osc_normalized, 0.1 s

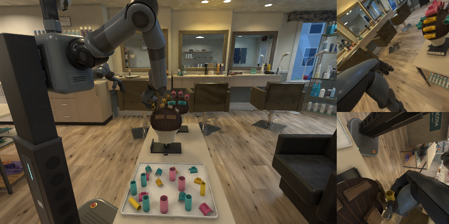R 396 -283 306, 69 5 -72, -44 82 -36, 13, tips 16 31 123, 25 61 124, 6 59 125, -14 43 56. L 506 128 332, 0 0 -100, -100 0 0, 96, tips 17 13 122, 29 -106 123, 6 -107 125, -18 -107 121. Base. Camera -381 -857 568, 82 49 -30, 51 -86 -1

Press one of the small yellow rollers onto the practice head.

[0.000, 0.000, 0.000, 0.000, 0.000, 0.000, 1.00, 0.000, 0.000, 0.000, 0.000, 0.000, 0.000, 0.000, 0.000, 0.000, 0.000, 0.000, 0.000, 0.000, 0.000, 0.000, 0.000, 0.000, 0.000, -1.00, 0.000, 0.000, 0.000, 0.000, 0.000, 0.000, 0.000, 0.000, 0.000, 0.000, 0.000, 0.000, 0.000, 0.000, 0.000]
